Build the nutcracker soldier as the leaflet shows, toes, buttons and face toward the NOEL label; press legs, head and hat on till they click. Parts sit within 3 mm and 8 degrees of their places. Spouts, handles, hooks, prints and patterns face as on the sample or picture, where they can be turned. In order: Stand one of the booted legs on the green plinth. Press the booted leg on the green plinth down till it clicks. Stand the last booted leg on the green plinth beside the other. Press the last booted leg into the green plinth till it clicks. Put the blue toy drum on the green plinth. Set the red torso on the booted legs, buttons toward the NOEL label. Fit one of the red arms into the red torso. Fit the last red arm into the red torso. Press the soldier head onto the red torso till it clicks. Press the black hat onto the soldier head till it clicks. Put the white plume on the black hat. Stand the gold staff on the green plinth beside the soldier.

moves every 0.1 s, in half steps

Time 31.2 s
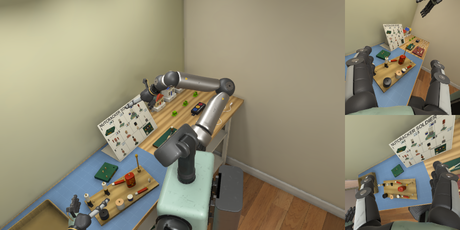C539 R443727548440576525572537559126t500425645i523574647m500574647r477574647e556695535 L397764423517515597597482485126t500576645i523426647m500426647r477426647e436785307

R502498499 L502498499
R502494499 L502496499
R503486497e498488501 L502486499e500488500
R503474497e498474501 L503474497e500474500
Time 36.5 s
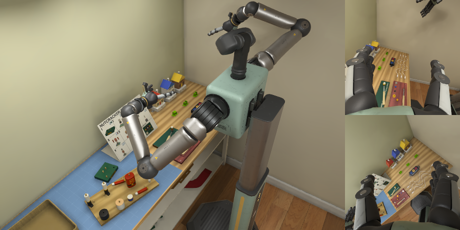C539 R566684665455576547589537525126t500425645i523574647m500574647r477574647e664651607 L474721570556516582583482447126t500576645i523426647m500426647r477426647e461742449

hold
hold
hold
R502498495
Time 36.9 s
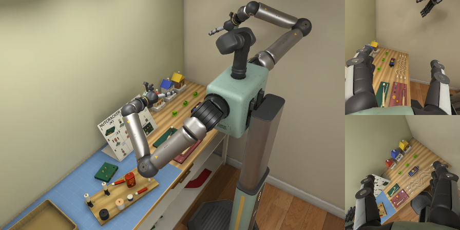C539 R567683666456576547590537524126t500425645i523574647m500574647r477574647e665651607 L474721572556515581582482446126t500576645i523426647m500426647r477426647e461741450

hold
hold
hold
hold
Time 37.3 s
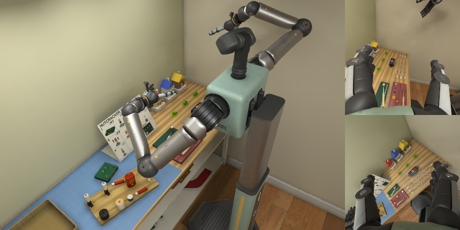C539 R568684667456576547590537524126t500425645i523574647m500574647r477574647e665651607 L475721572556516581582482446126t500576645i523426647m500426647r477426647e461742451

hold
hold
hold
L504500498502500504500
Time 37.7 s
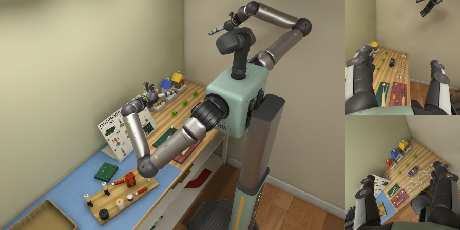C539 R568684666456576547590537524126t500425645i523574647m500574647r477574647e665651607 L475721572556515581582482446126t500576645i523426647m500426647r477426647e461742451

L504504500501502508500
L505506502503502512500
L505508502502502516500
L508512503505502522500
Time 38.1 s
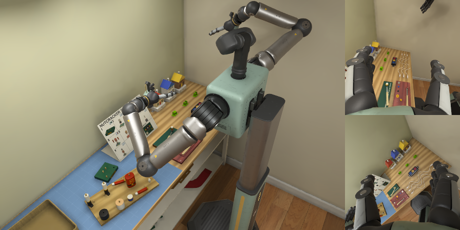C539 R568684666456576547590537524126t500425645i523574647m500574647r477574647e665651607 L476723573556519581583490445126t500576645i523426647m500426647r477426647e460741451

L508516503506504526500
L509520505507506532500
L510522504506508536500e484480504
L510526504506510541500e482476503
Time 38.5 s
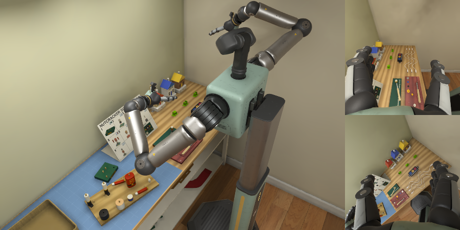C539 R568684666456576547590537524126t500425645i523574647m500574647r477574647e665651607 L477727575554528579580512441126t500576645i523426647m500426647r477426647e458738452

L508530503508510544500e484476502
L505532502509512548500e484478504
L504534500509516553500e483476505
L503538497509518557500e483472505
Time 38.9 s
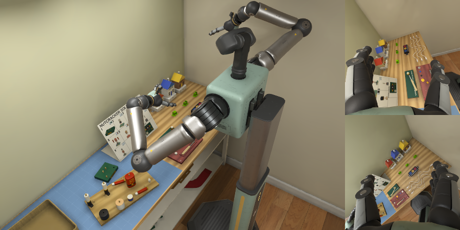C539 R568684666456576547590537524126t500425645i523574647m500574647r477574647e665651607 L478735576549542576564543436126t500576645i523426647m500426647r477426647e454733452

L500540494509520557500e484472502
L497542493508524562500e482470503
L493544488507528564500e482468503
L489546483506532567500e484466502
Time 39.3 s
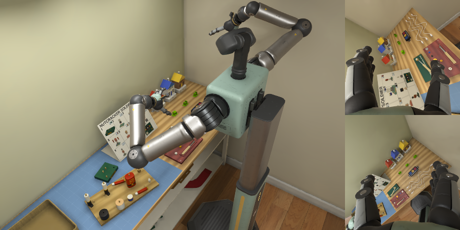C539 R568684666456576547590537524126t500425645i523574647m500574647r477574647e665652607 L477745574540558572526568431126t500576645i523426647m500426647r477426647e451727452

L483546481505534569500e485466500
L480544478503536570500e485464500
L476544473501540571500e485462500
L470544469499544572500e488464496
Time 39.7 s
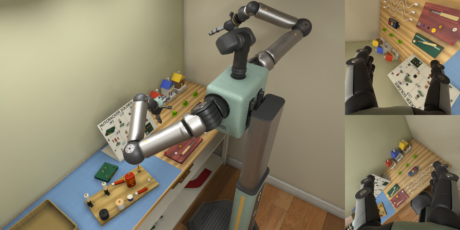C539 R568684666456576547590537524126t500425645i523574647m500574647r477574647e665651607 L473755570524572565470569434126t500576645i523426647m500426647r477426647e448719452

L466542464495546571500e488464496
L462536460492548570500e490462496
L458534457490552569500e491462493
L455530454487554568500e494464490
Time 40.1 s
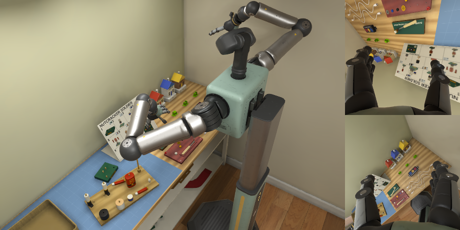C539 R568684666456576547590537524126t500425645i523574647m500574647r477574647e665651607 L463764562504583556420536453126t500576645i523426647m500426647r477426647e446711450

L453528450483554568500e494464492
L453522448479554565500e494464492
L452518446476554562500e495468489
L452514446473554559500e495470489
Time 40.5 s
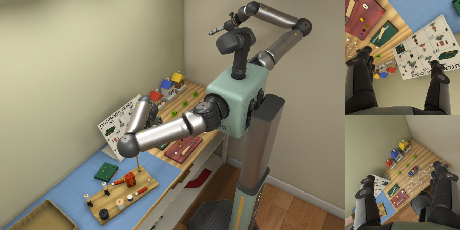C539 R568684666456576547590537524126t500425645i523574647m500574647r477574647e665651607 L452770551483587546402486489126t500576645i523426647m500426647r477426647e445703447

L453510444472554557500e501468487
L453508444468552554500e499468487
L457504442467552551500e502472484
L457500444463550548500e502474488
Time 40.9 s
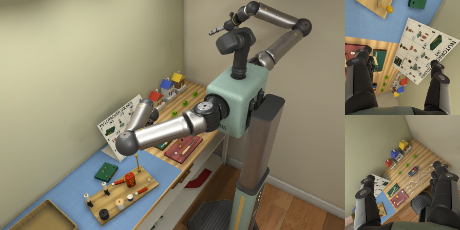C539 R568684666456576547590537524126t500425645i523574647m500574647r477574647e665652607 L441772539463586536420451534126t500576645i523426647m500426647r477426647e445697443

L460496445463546546500e502476490
L463494446463546541500e506476482
L468494448461542538500e504480488
L469492450461540536500e502482490
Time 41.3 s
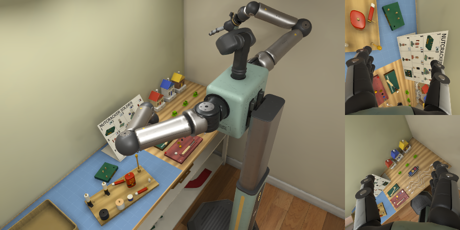C539 R568684666456576547590537524126t500425645i523574647m500574647r477574647e665651607 L432771528447580528455446571126t500576645i523426647m500426647r477426647e446692440

L472490453464538532500e506482484
L475492454465534530500e506484482
L479488459466530527500e504486490
L482488462465528525500e502486495
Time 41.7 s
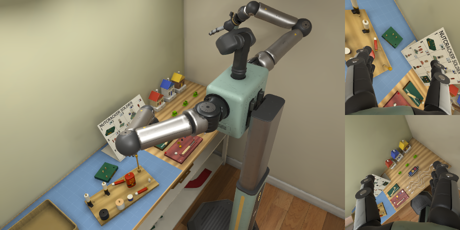C539 R568683666456576547590537524126t500425645i523574647m500574647r477574647e665651607 L426768519436574523488461591126t500576645i523426647m500426647r477426647e448688436

L485492465467526520500e503490492
L487492469471524519500e506490489
L488492470475520517500e506494489
L489490474478516514500e503494492
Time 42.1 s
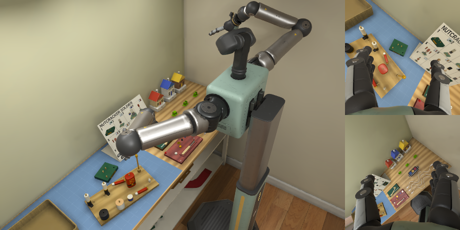C539 R568684666456576547590537524126t500425645i523574647m500574647r477574647e665652607 L423766512429568519509482598126t500576645i523426647m500426647r477426647e449686434

L493492477479514511500e501494497
L495494483482512510500e500494500
L498496486486510508500e501496497
L498496490490506506500
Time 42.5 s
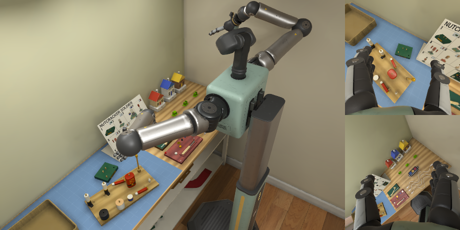C539 R568684666456576547590537524126t500425645i523574647m500574647r477574647e665651607 L421765508426566517518496598126t500576645i523426647m500426647r477426647e450685433

L499496492495504504500
hold
hold
L502498499500500500500
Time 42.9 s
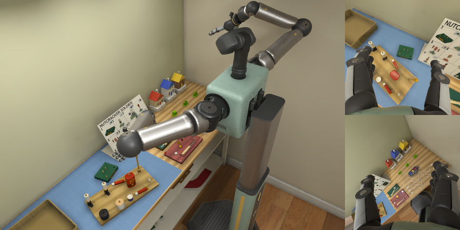C539 R568684666456576547590537524126t500425645i523574647m500574647r477574647e665651607 L421765507425564516521500598126t500576645i523426647m500426647r477426647e450685431

L502498499
hold
Li500498499r500498499
Li500491496r500491496
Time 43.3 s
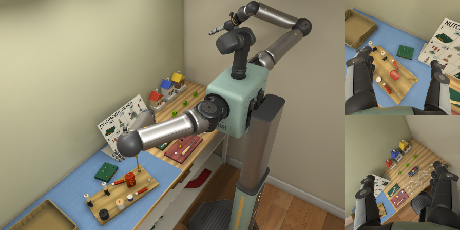C539 R568684666456576547590537524126t500425645i523574647m500574647r477574647e665651607 L421765507425564516521500598126t500576645i523426646m500426647r477426646e450685432

Li500483491r500483491
Li500481489r500481489
Li500481487r500481487
Li500486490r500486490
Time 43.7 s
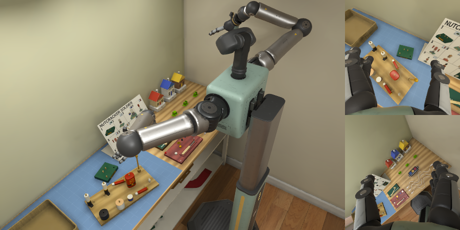C539 R568684666456576547590537524126t500425645i523574647m500574647r477574647e665651607 L421765507425564516521500598126t500576645i523409637m500426647r477409637e450685432

Li500492494r500492494
hold
Li500499499r500499499
L497504493t500496500m500504500
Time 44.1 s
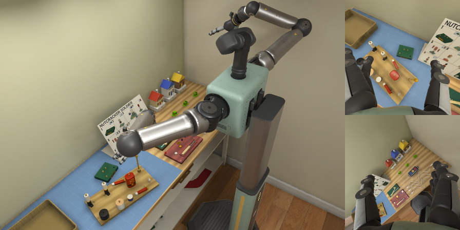C539 R568684666456576547590537524126t500425645i523574647m500574647r477574647e665651607 L421765507425564516521500598126t500575645i523398629m500426647r477398629e450685432

L486512486t500493500m500507500
L473522477t500490500m500509500
L462532466t500490500m500510500
L452538457t500491500m500510500
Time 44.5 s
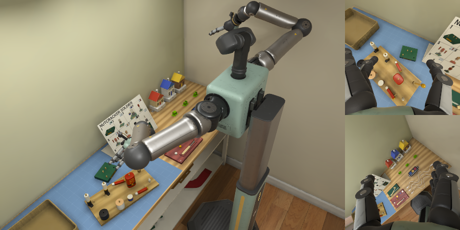C539 R568684666456576547590537524126t500425645i523574647m500574647r477574647e665651607 L414771502425565515520500598108t500564645i523397629m500438647r477397629e458689420

L440542449501502502500t500492500m500511500
L432548446t500494500m500511500
L429550445t500494500m500511500
L432550446501502502500t500494499m500511500
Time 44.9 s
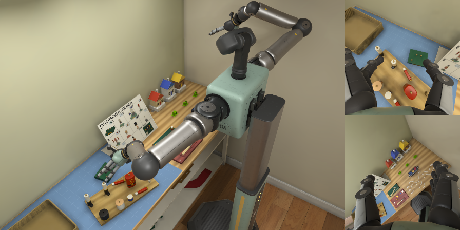C539 R568684666456576547590537524126t500425645i523574647m500574647r477574647e665651607 L399782490425565515520501598088t500557646i523397629m500451647r477397629e466693411

L433552443t500493499m500511500e506512498
L435552442t500492499m500511500e498512505
L436552444t500491500m500512500e487512516
L435550447t500491500m500512500
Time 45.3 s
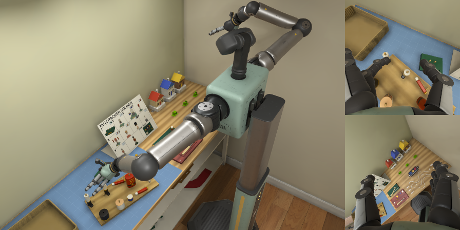C539 R568683666456576547590537524126t500425645i523574647m500574647r477574647e665651607 L384794479425565516521500598066t500548645i523397629m500465647r477397629e465695412

L437550446501500502500t500491500m500512500
L440546449t500491500m500505500
L450540458t500491500m500505500
L462530466t500490500
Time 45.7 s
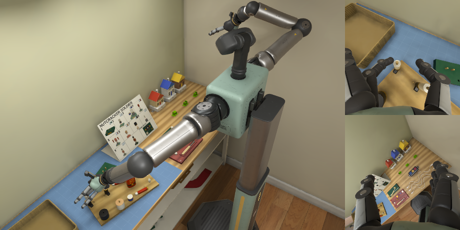C539 R568684666456576547590537524126t500425645i523574647m500574647r477574647e665651607 L372804469425564516521500598048t500539645i523397629m500473647r477397629e460698418

L475520476t500489500
L488510486t500498500m500504499
Lt500489497i500504503m500518494r500504503
L502498499t500497500i500501500m500499500r500501500
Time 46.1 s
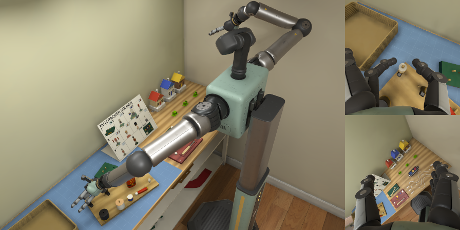C539 R568684666456576547590537524126t500425645i523574647m500574647r477574647e665651607 L369806466425564516521500598034t500532645i523398630m500480645r477398630e459700420

Lt500495500i500499499m500495501r500499499
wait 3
L502498499
hold
hold
